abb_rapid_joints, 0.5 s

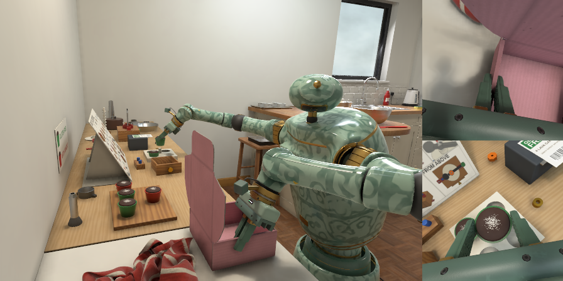R joints 107 74 -73 70 -128 68 1, 684 -638 108, 66 -26 -71, -36 -93 1, 57. L joints 140 70 -114 132 -135 91 46, 538 304 58, 46 7 -89, 15 -99 0, 6. Torso joints 114. Base. Camera 736 854 448, -22 -95 -23, -98 21 3
T_ROB_R: MoveAbsJ [106.6,73.7,-73.4,70.1,-128.4,68.0,0.7], vmax, fine, tool0;
T_ROB_R: g_MoveTo 57.0;
T_ROB_L: MoveAbsJ [139.9,69.6,-114.2,132.2,-134.7,91.1,46.2], vmax, fine, tool0;
T_ROB_L: g_MoveTo 6.3;
Set_torso [113.6];
Set_base [0.0,0.0,0.0];

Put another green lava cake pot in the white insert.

T_ROB_R: MoveAbsJ [101.7,61.4,-71.3,48.2,-122.9,58.5,-6.4], vmax, fine, tool0;
T_ROB_R: g_MoveTo 55.2;
T_ROB_L: g_MoveTo 6.5;
Set_base [-0.1,0.1,0.0];
